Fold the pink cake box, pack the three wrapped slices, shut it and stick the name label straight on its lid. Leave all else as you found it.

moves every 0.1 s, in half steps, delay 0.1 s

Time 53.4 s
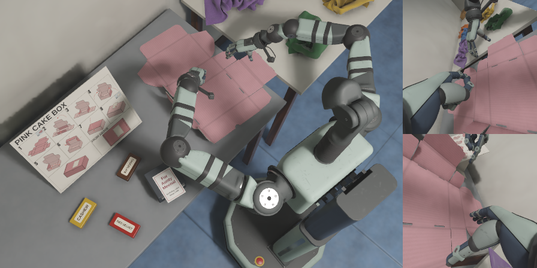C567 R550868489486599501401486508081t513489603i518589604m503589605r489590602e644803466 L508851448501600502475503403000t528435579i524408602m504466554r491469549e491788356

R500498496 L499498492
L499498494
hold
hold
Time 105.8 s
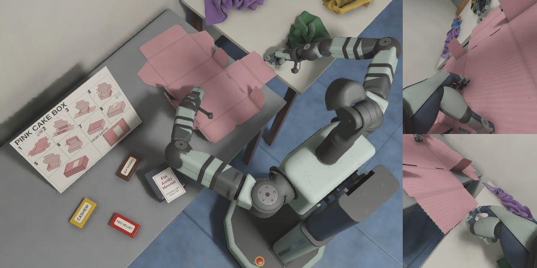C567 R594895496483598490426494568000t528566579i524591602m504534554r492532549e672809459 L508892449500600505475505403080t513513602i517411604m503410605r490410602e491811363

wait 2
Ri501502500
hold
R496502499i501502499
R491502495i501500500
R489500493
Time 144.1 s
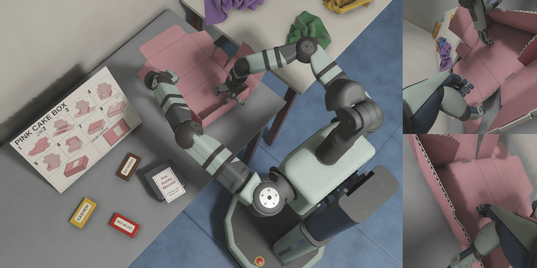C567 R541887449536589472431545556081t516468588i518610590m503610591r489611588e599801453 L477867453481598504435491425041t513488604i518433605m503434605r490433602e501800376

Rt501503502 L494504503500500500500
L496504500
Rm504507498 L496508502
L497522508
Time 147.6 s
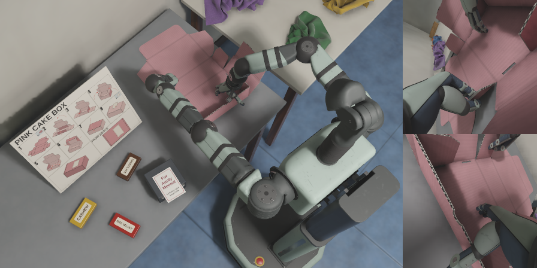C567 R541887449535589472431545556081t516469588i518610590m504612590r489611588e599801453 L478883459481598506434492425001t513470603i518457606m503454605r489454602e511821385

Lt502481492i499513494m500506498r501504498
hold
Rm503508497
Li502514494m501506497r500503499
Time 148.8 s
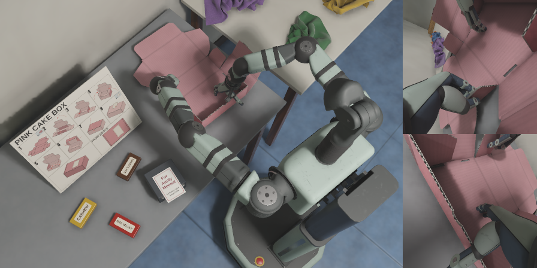C567 R540887449536589472431546556081t515468588i518610590m506614589r489611588e598801453 L478881457470595508439487422000t513469604i521459605m503455604r490455602e499805374

Rm498502501 L525480475507492521500
Rm498502502 L527482474507492521500
Rt501504503m497501502 L529484474507492521500t502481492r500502499
L531490472508492519500
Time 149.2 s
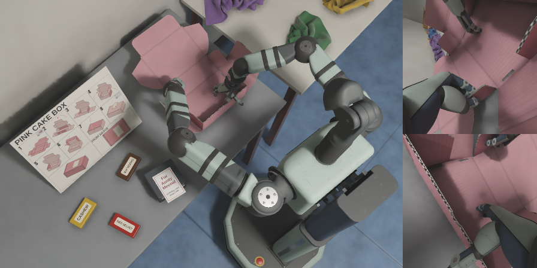C567 R540887449536589472430546555081t515468588i518610590m507614589r489611588e599801453 L483878452455589509446482418000t512469604i521459605m503456604r490455601e493798366

Rm496500503 L532494470512492517500
Rm495500503 L534500467516494516500
Rm495499503 L534508467518496514500t504481492i495511495
Rm494499503 L527508474513498508500
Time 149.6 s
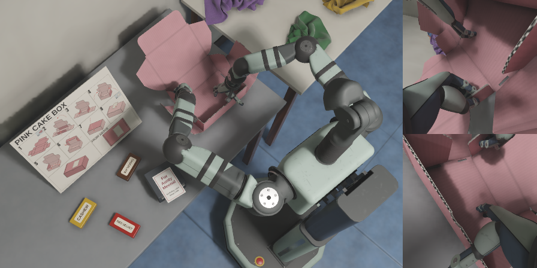C567 R540887449535589472430545555081t514469588i518610590m508613590r489611588e599801453 L488878446443581516453484413000t511469604i521459605m503456604r490455601e490797359

Rm494499503 L516506486504500503500
Rm493498503 Lt505480492i494512494
hold
Rm492498504
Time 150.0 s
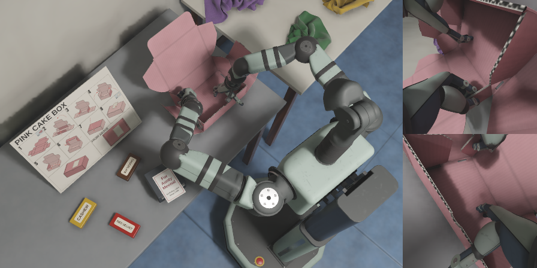C567 R540887449535589472429545554081t514469588i518610590m507612590r489611588e599801453 L490878444441578519453486413000t511469604i520459605m503456604r490455601e489797358

Rm492498504 Lt507481491i498512494
Rm491497504
L507502493500500502500t508482492i500511495
Rm491497504 L510506483504498503500i502510496r500501500
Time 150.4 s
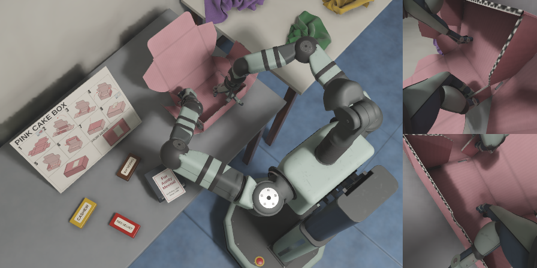C567 R539887448535589472429545554081t514469588i518610590m506612590r489611588e599801453 L491879443441578519453486413000t511469604i516459605m503456604r490455601e489797358

Rm490496504 L511510474506496503500
Rt503504503 L510512470506496503500i497511495e487516479
Rm489496504 L512514470505498505500t506482493
R518534498m489496504 L510514468505498505500t505483493i496512494r501503499
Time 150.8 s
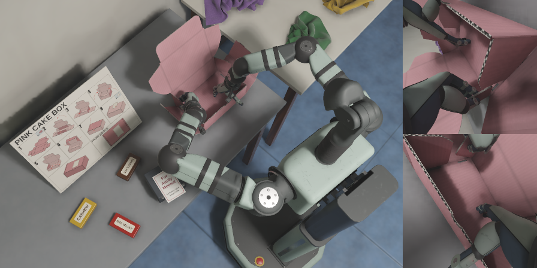C567 R539887448535589472429545554081t514469589i518610590m505611590r489611588e599801453 L492880439438575523455490411000t513469604i522459605m503455604r489453602e487799354

L511520472507504507500i494512494
L513526476509514509500i495512494
L512530480509522509500t506483493i499511495
Rm492496503 L510532483507526511500
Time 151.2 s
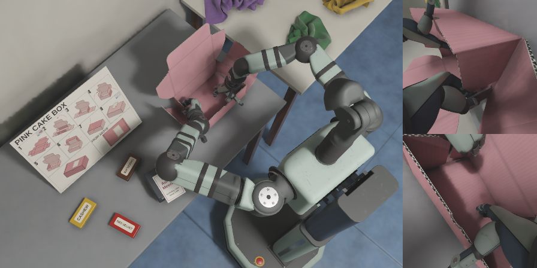C567 R539887448535589472429545554081t514469589i518610590m502611591r489611588e599801454 L495883435436569534448493415000t512469604i519459605m503456604r490454602e485803349

L506526487505520507500
L503522490500510502500t507483493i496512494
Rt502504502m493496504 L501518494498504500500
hold
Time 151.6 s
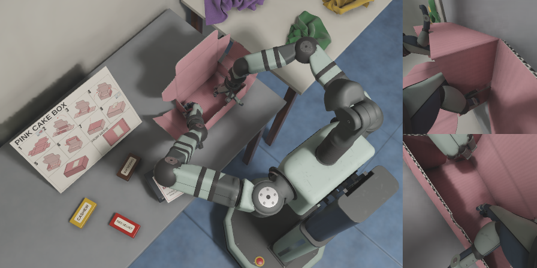C567 R540887448535589471429545554081t515469589i518610590m501611590r489611588e599802453 L495884434436565542441494420000t511469604i516459605m503457603r490455601e484805347

R514536498m494496504 Li501509496m500503499
Rt503504503
Rm495497505
L502516498t508485494r499500500
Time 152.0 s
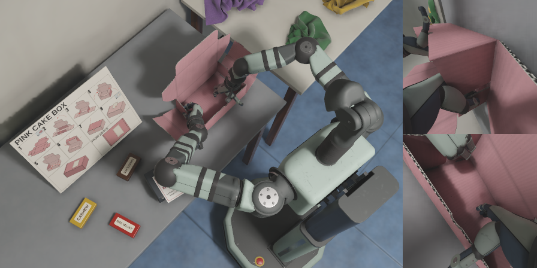C567 R539887448535589472429545554081t515468588i518610590m501611590r489611588e598802453 L495884434436564542440494420000t512469604i519459605m503457604r490455601e484805347

Rm496497505 L501522496t507486495m501502499
R516536498m496497504 L501526496t507487495
L500526496i497508496
Rm496497504 L500524498t507487495
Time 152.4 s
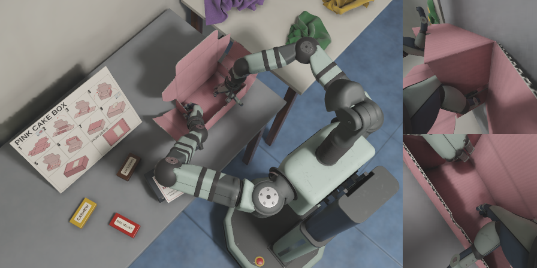C567 R540887448535589472429545555081t516469588i518610590m502610591r489611588e599802453 L495886434436564543440494420000t513470604i519459605m504457604r489455601e484806347

L500526498i498507497
Rm497497504 L500526498t507487496i499506498m500501500
L498528496t501488496i500505498
hold
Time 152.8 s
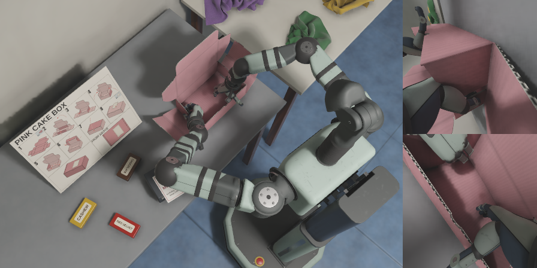C567 R540887449535589472429545555081t516469588i518610590m503611591r489611588e598802453 L496887434437565542441494420000t513470604i517459605m504457604r489455601e484806348

hold
hold
Rm497497503
Rt501504503 L498526498t502488496i499507497
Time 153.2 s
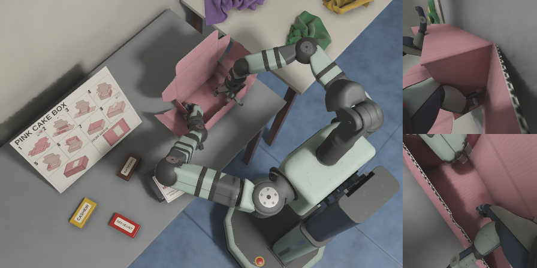C567 R540887449535589472430545555081t516469588i518610590m503611591r489611588e598802453 L496887434437566541441494420000t511469604i518458605m504457604r489455601e484806348

L496528499t503481492i499511495m500503498r501502500
L496528499503502506500t504480492m500504498
Rm497497504 L494528499503502508500
L494528499503500510500r500502499
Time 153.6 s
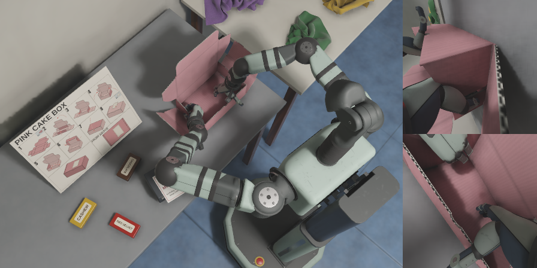C567 R540887449535589472430545555081t516469589i518610590m503611590r489611588e598802453 L496887434437566542440495420000t512469604i520459605m504457604r490456602e484806348

hold
Rt501504502
hold
L494530499503502508500
hold
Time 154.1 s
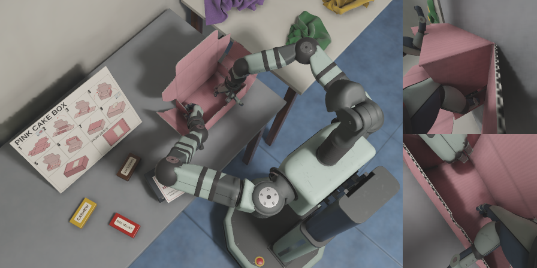C567 R540887448535589472430545555081t515468588i518610590m503611590r489611588e598802453 L496887434437565542441495420000t512469604i521459605m504457604r490456601e485806348

Rt502504503
hold
hold
Rm497496505 L494528499503502510500
L494528501505502511500
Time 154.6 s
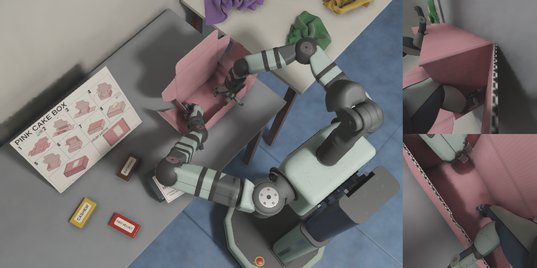C567 R540887448535589472430545555081t516469588i518610590m503611590r489611588e598802453 L496887434436564543441495420000t512469604i521459605m504457604r490456601e485806348

L492528501507502511500
hold
hold
Rt502504503
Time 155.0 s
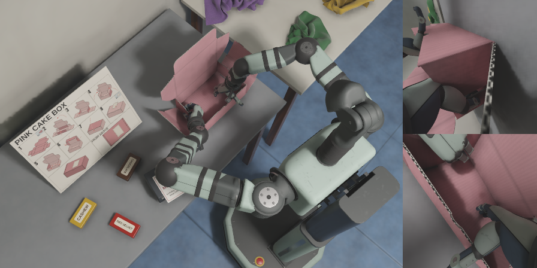C567 R540887448535589472430545555081t516469588i518610590m503611590r489611588e598802453 L496886435435563544441495420000t512469604i521460605m504457604r490456601e484807348

R514538496
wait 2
R514516496
R515494494
R513472494t501503502m497494505
R507446495t498500500m499496502 L494528499
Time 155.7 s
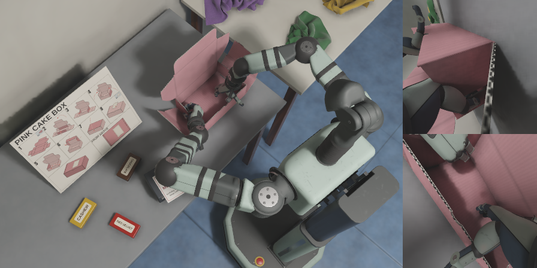C567 R542885448538587470431549554081t517472591i518610590m501609594r489611588e599799453 L496886435436563544441495420000t512469604i521460605m504457604r490456601e484807347

R505420495t496497499m502501498 L494526499
R508406497t496496498m502503496e517428492 L494524499
R515402510505496505500m502503496e536428499
R524408527510490517500
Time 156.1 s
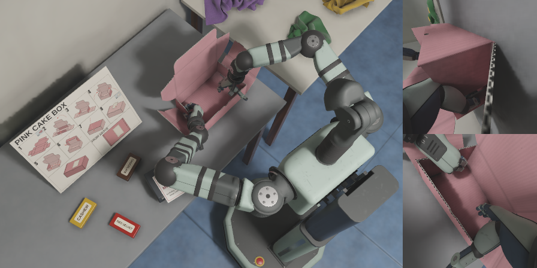C567 R543868447539587469432549554081t513470590i518610590m502609592r489611588e603786453 L496886435436563544440495420000t513469604i521460605m504457604r490456601e484807347

R537420558518480532500
R549434583526472543500
R554440596531468551500
R552444592530470549500
